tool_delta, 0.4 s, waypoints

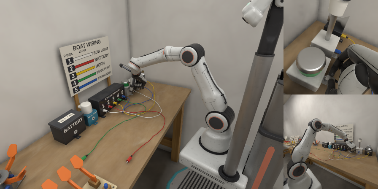R -90 610 1231, -31 95 -2, 46 17 87, 0, tips 21 52 155, 27 79 157, 9 64 89, -14 61 79, -31 59 72. Base. Camera 1459, -1 46 89, 100 3 0

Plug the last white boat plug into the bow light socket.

R507498501499500504500t507523487i504476485m500500500r499500500l500500500 B500500500
